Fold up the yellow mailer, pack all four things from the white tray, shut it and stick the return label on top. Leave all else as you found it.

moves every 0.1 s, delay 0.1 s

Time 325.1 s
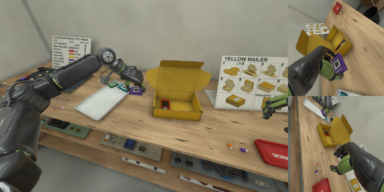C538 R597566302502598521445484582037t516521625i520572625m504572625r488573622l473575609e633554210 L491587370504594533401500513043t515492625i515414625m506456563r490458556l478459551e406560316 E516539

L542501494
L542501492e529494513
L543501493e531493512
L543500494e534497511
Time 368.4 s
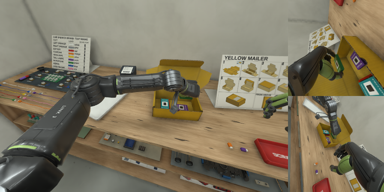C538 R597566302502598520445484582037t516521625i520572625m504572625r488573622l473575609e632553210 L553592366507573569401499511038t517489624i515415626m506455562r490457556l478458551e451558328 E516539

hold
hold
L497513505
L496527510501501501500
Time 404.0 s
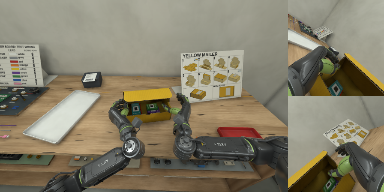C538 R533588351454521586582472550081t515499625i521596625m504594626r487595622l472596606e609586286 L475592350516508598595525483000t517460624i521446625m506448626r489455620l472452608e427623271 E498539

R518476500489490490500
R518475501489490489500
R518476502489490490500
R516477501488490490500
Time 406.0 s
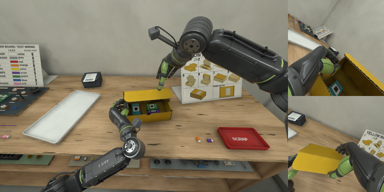C538 R514564352472596493506509599083t515498624i521596625m504596626r487596622l473595607e595542303 L475592350516508598595524483000t516460624i522446625m506449626r489455619l472452608e428623271 E498539

R472508509489490490500e459487515
R472508508489491490500e458487512
R473508508490491490500e455492511
R475508508490491491500
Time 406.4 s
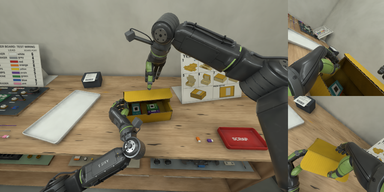C538 R501568356493595471493529596083t515498624i521596625m504596626r487596622l473595607e571536311 L475592350516508598595524483000t516460624i522446625m506449626r489455619l472452608e428623270 E498539

R478510505491492492500
R486512500495495494500
R494514495498498497500
R499516493499499499500
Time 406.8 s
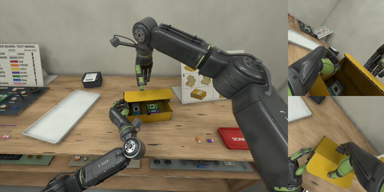C538 R495573356504592462488538592083t515498624i521596625m504596626r487596622l473595607e559537313 L475592350516508598595524482000t516460624i522447625m506449626r489455619l472452608e428623270 E498539

R501516493
R501509495
hold
R500500498 Lm499512493r500501500
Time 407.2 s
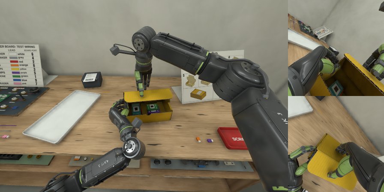C538 R495578354505592461488539591084t515498624i521596625m504596625r487596622l473595607e561540313 L475592350516508598595524482000t516460624i522446625m506449626r489455619l472452608e428623270 E498539

hold
hold
Rm500499500 Lt497466481r501502499e495495506
Le488486517
Le484478525
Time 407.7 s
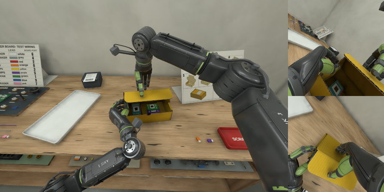C538 R495578354505592462488539591084t515498624i521596625m504597625r487596622l473595607e561540313 L475592350516508598595524482000t516460624i522447625m506449626r489455619l472452608e427622271 E498539

Le484474527
Rm501499500 Lr500501499e487473526
Le489472524
Le491471523
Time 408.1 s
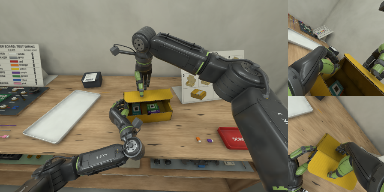C538 R495578354505592461488539591084t515498624i521596625m504596625r487596622l473595607e561540313 L475592349516508598595524482000t516460624i522447625m506449626r489455619l472452608e421612282 E498539

Le494470523
Rm500498501 Le496475518
hold
hold
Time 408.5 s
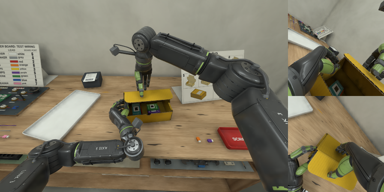C538 R495578354505592461488539591083t515498624i521596625m504596625r487596622l473595607e561540313 L475593349516508598595524482000t516460624i522447625m506449625r489455619l472452608e418600292 E498539

Lt499468483i498520490
Lt497483493i499510496m499506496r500501500
Lt500501500i501500500m500499500r500499500
Lt500502500i501498500m501497500r500497500l500497500
Lt500504500i500496500m501495501r500495500l500495500
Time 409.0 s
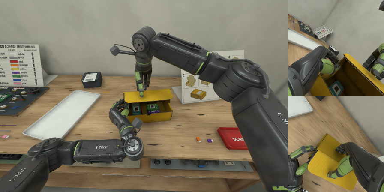C538 R495578354505592461488539591083t515498624i521596625m504596626r487596622l473595607e561540313 L475593349516509598595524482001t517463624i522445625m507448625r489454619l473452608e418600292 E498539

Rm500499500 Lt499511500i500488500m501486500r500486501l499485501
L501499500t498515500i500483500m499487500r499481502l499482501
Lt499511500i499487500m498487500r499484502l500484501
Lt499505500i499495500m497493500r499489502
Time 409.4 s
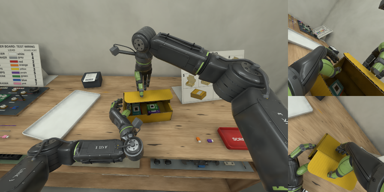C538 R495578354505592461488539591083t515498624i521596625m504596626r487596622l473595607e561540313 L475593350517509598595525481029t515475624i522429625m506433626r488435621l472433610e418600291 E498539

Lm498497500r499494501l501494500
Rm500499499
Li500501500
Rm499499500
hold
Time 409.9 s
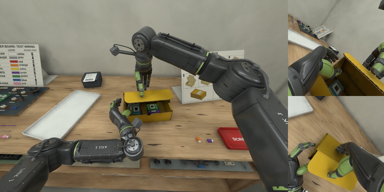C538 R495578354505592461488539591083t515498624i521596625m504596625r487596622l473595607e561540313 L475593350517509598595525481031t515476624i521430625m504430626r487430622l473428610e418600291 E498539

L500499499
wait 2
L499497486499501500500t500492500i500507500m500508500r500507500l500506500e497508492
L495495475497503501500t500495499i500502499m500501499r500506500e491516483
L485492480494507501500t501483496i500509498m500505498r500507500l500507500e476511479
L476491492491510501500t500496500i500505500m500505500r500505500l500505500e462500477
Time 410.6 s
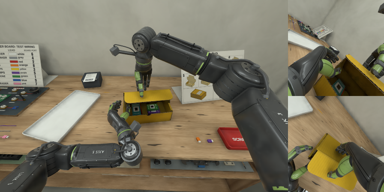C538 R495578354505592461488539591083t515498624i521596625m504595625r487596622l473595607e561540313 L474592344519512597595525478022t515472624i521434625m504435625r487434622l473432610e416603288 E498539

Rm501500500 L471490499489512502500t500499501i500507501m500503501r500505500l500506500e456494473
L472490504488513503500t499503502i500501501m500503501r500504500e457490471
L479493511488513503500t500499500i500501500e462482479
L487496520488513502500t501485495i500507497m500505498
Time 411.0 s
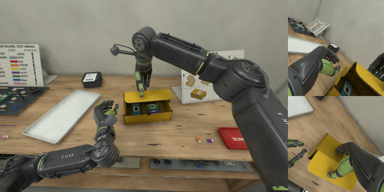C538 R495578354505592461488539591083t515498624i521596625m504596625r487596622l473595607e561540313 L463589343535528589588522459013t515467624i521440625m504438625r487440622l473439610e398601276 E498539

L494498530488513502500t500498500i500502500m500503500
L500500537488513502500t501492498i500504499m500502499
L503501540487513502500t502487495i499507498m500504499e493477511
L503502540487514502500t500499500i500501500m500501500
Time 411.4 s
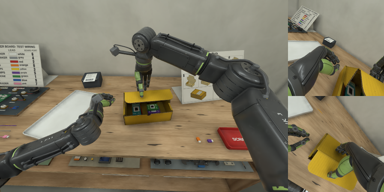C538 R495578354505592461488539591083t515498624i521596625m504596625r487596622l473596607e561540313 L460589355551544574577515438003t515460623i521443625m504441625r487441622l473439610e389592275 E498539

L503503539488513502500t500496498i500503499m500502499
Rm499500501 L503504539488513503500t499510503i500497501m500498501
L505504537487513503500i500497501
Rm499499501 L508505533487513502500
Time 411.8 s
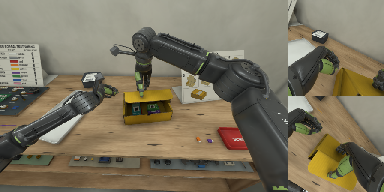C538 R495578354505592461488539591083t515498624i521596625m504596625r487596622l473596607e561540313 L462592374563560549560501420001t515459622i521444625m504443624r487441622l473439610e391581283 E498539

L513507528488513503500t500503501
L518511523488513503500e523485525
L522512519488513503500
L523512516488513503500
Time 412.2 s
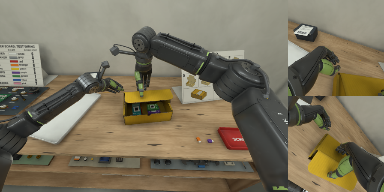C538 R495578354505592462488539591083t515498624i521596625m504596626r487596622l473596607e561540313 L467595383569568526545488412008t515465624i521442625m504442625r487441622l473439610e398576291 E498539

Rm500499500 L524513512488512503500
L523512509490510502500
Rm500499499 L520511502494507501500
L517510495497503501500
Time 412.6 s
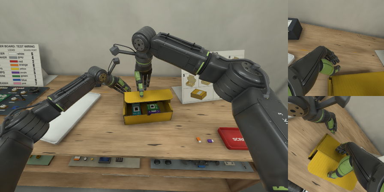C539 R495578354505592461488539591083t515498624i521596625m504596626r487596622l473596607e561540313 L476601388569572501529473408008t515465624i521442625m504442625r487441622l473439610e411573300 E498539

L514510490499501501500
L513507490
L508504493
hold
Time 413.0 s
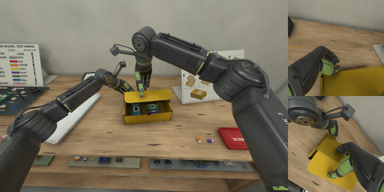C539 R495578353505592461488539591083t515498624i521596625m504595625r487596622l473596607e561540313 L483606385569573497526471408007t515464624i521442625m504442625r487441622l473439610e414575301 E498539

hold
R504506499508500501500m500500501
R507512499516499502500m500501501
R507515500517499503500
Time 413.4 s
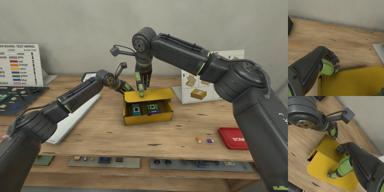C539 R495579354504594466488534593084t515497624i521596625m504595625r487596622l473596607e564540313 L483606385569573497526471408007t515464624i521442625m504442625r487441622l473439610e414575301 E498539

R503516501516500503500e518507498
R500515504513500502500t498503501e512504498 Lt500502501
R500514508510500501500e505507500
R501513509507500501500t498507501
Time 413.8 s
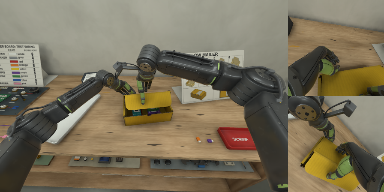C538 R496586356501599488486512598088t516493623i521596625m504596626r487596622l473596607e572543312 L483606385568573497526471408007t515464624i521442625m504442625r487441622l473439610e414575301 E498539

R501512508506500501500t498509502
R501511505507500501500t498511502
R501511502509500501500t499512502 Lt499503500
R502510498510501501500t500513502
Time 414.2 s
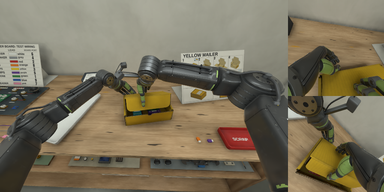C538 R496592359500600500485500599090t514492623i521596625m504596626r487596622l473596607e574547312 L483606386569573497526471408006t516463624i521442625m504442625r487441622l473439610e414575301 E498539

R502509495511501502500t501514502 Lt499505500
R502508493511500501500t502510502i500499500r500497500l499499501 Lt499506501
R502507492509500501500i500497501m500499500r500495500l500497501 Lt498507501
R501504495t502509502i500495501m500498500 Lt498508502
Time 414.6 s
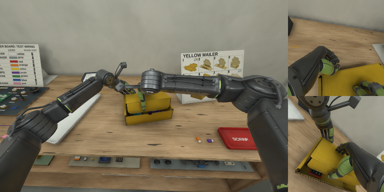C538 R496595357498599515485485598084t513497624i521596625m504597626r487595622l472595607e578550311 L483606386569573497526471408005t516462623i521442625m504442625r487441622l473439610e414575301 E498539

Rt502507501i500496501
Rt502508501 Lt498508502
Rt502510501i500496500
Rl500499501
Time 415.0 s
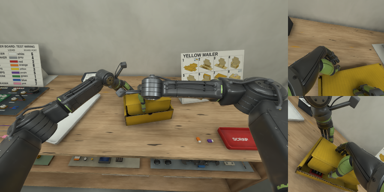C539 R497596356497598517486482597084t513497624i521595626m504597626r487591622l473593608e578550311 L483606386569573497526471408007t515464624i521442625m504442625r487441622l473439610e414575301 E498539

R501498498494501499500t502505501i500500501m500501500r500504500l500502499
R501495496489501498500t502496500i500504500m500506500r500510500l499508497
R500494495487500498500t501490499i500509499m500508500r500511500l499512494e494491501
R500495495487500499500t501491498i500509498m500507500r500509500
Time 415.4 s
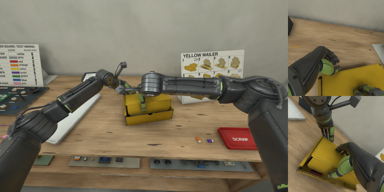C538 R497595355498599510486490598088t514496624i521598626m504600625r487596622l473595607e577549311 L483606386569573497526471408009t515466625i521442625m504442625r487441622l473439610e414575301 E498539

R501498496490500499500i500507498m500505500r500507500
R502502496494500499500l500501500 Lt500499500
R502506496t500499500i499500500l500501500
R501509496i500499501 Lt500499500
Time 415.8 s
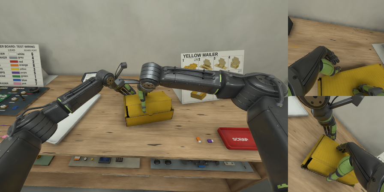C538 R497594353500600497486503599096t515487623i521607623m504610624r487607622l472604602e576547312 L483606385569573497526471408011t514468625i521442625m504442625r487441622l473439610e414575301 E498539

R501512497t500501500m500497501 Lt500499499
R502513498m500495502
R502511498 Lt500499499
R501510497m500495501 Lt500498500
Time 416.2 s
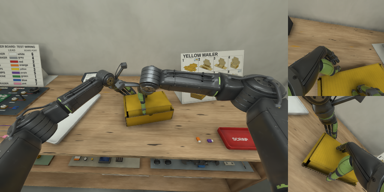C538 R497597352500600497486503599096t515488623i521604625m504609624r487607622l472604602e576548312 L483606385568573497526471408009t515466624i521442625m504442625r487441622l473439610e414575301 E498539

R501510497m500495501
R501510498m500494501
R501509498
Rm500493502
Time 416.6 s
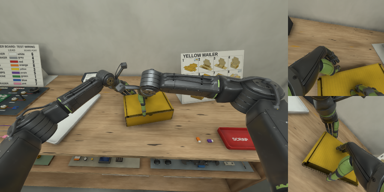C538 R497599352500600498486502599096t515488623i521604625m504609624r487607622l472604602e576550312 L483606385568573497526471408008t515465624i521442625m504442625r487441622l473439610e414575302 E498539

hold
Rm500492503
Rm500492503
hold
Rm500491503
hold
Rm500491503
Rm500490503
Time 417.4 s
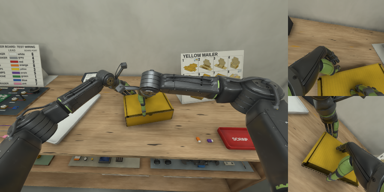C538 R497599353500600499486501599096t515488623i521604625m504608625r487607622l472604602e576550312 L483606386568573497526471408007t515464624i521442625m504442625r487441622l473439610e414575302 E498539

hold
hold
hold
Rm500490503
Rm501489503
hold
hold
hold
Rm500489502
hold
Rm500488502
hold
hold
hold
hold
Rm500488502
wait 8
Rm500487501
R502502496t500518502i500488501m500484500r500488500l500491505 L496493500t500512500i500488500m500488500r500488500l500489500
R502489496495499499500t500519502m500486501 L489482501t500515500i500486500m500486500r500487500
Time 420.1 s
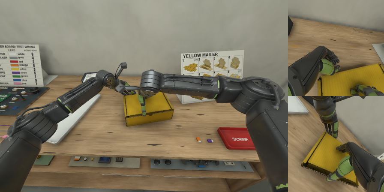C538 R497599353500600499486501599096t515488623i521604625m504607625r487607622l472604603e576550312 L483606385568573497526471408008t515465624i521442625m504442625r487441622l473439610e414575302 E498539

R509476497497496499500t500516501i500489500m500487500r500490499l501490505 L482473497503499503500i500488500r500488500
R520468499500492499500t500512500i500492499m500488500r500490499l501489503e521484491 L478470491507499506500t500506500l500494499
R531468499501487499500t500512500i500490500m500488500r500489500l500488502e532486486 L476470485510499509500e473484489
R537468501502483499500t500512500i500489500m500488500r500488500l500487501e537490482 L473470481512498511500
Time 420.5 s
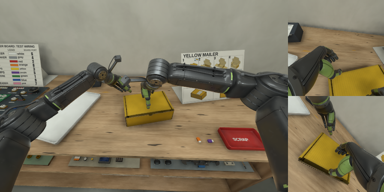C539 R506587352502600498474503596059t515512624i521586625m504584625r487589621l473586609e585544308 L473594382562578505530482406036t515479624i521428625m504428625r487427622l473426609e405569298 E498539

R535472504502482499500t500509500i500488500m500488500r500488500l500489500e534495482 L471472481513498512500
R529480506503482498500t500502500i500490500m500495500r500488500l500496500 L470476486513498513500
R520489508503482498500t500502500i500495500m500495500r500495500l500497500 L469481494513498513500
R514496511503482498500m500499500r500495500 L468486504513498512500
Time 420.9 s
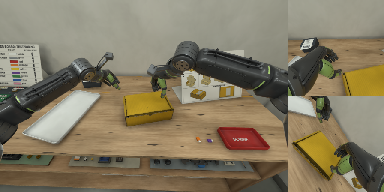C538 R517578354504600502451500587041t515519625i521574626m504575625r487576622l473577609e595543302 L460584378548585522534505406036t515479625i521428625m504428625r487427622l473425609e395565292 E498539

R510499512503481498500t501511498i500495499m500496499r500498500 L468490510513498512500
R510501511503481499500t500503499i500497499m500499499 L468491512513498513500
R509501510503482499500t500499500i500499500m500499500 L469491512513498513500
R509501511503482498500 L468491512513498513500
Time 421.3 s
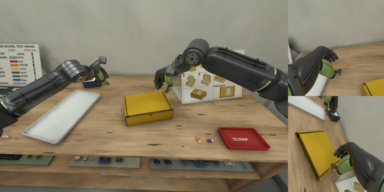C538 R522578360505600508426498567033t515524624i521571625m504572625r487573622l473576609e600547300 L444579384527586542533533411036t515479625i521428625m504428625r487427622l473425609e389564286 E498539

R509501512503482498500 L468492512514498512500e491499491
R509500512503482498500i500501500 L467493512514498512500
R509500511503481498500 L467492512514498512500
R509500511503481499500 L468493512513498513500
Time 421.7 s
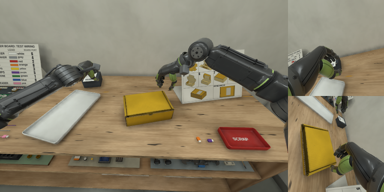C538 R526579366505599513412498547036t515521624i521572625m504572625r487573622l473576609e599549301 L430576389512581558528553420036t515479625i521428625m504428625r487427622l473425609e385563283 E498539

R509501511503482499500 L468493513514498513500
R509501511503482498500 L469494514514498512500
R509501512503481498500e489502506 L467494515514497512500
R509502512503481498500e487501507 L467492514514497512500
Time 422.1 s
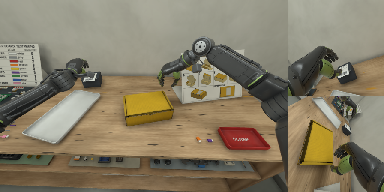C538 R530579372502598518402498521037t515521624i521573625m504572625r487573622l473576609e596552303 L415573396495568573518573434036t515479625i521428625m504428625r487427622l473425609e383567280 E498539

R509501511504482498500e486501508 L476493510511498509500
R508501511504482499500e483499510 L489496504505499505500
R507500509502486499500
R504500503501493499500 L501499498
